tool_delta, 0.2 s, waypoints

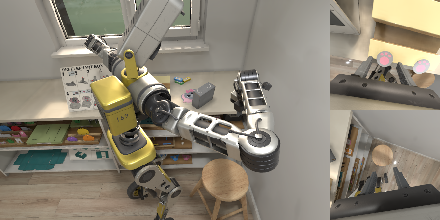R 294 605 605, 18 98 11, 53 0 -85, 46. L -201 847 1031, 0 100 0, 100 0 -3, 68. Base. Camera 923, -4 67 74, 100 5 0

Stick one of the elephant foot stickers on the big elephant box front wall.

R500500500 L500500501 B500500500
